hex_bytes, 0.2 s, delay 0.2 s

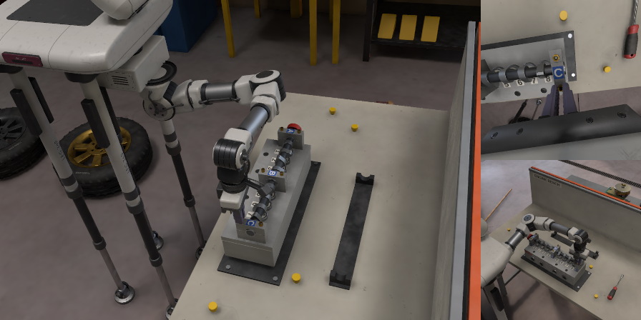R -108 981 843, 0 100 1, -25 0 -97, 9. Base. Camera 1997, -7 68 73, 99 11 0

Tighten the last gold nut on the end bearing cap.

80180A80E7FE7F4D31FFF800800800
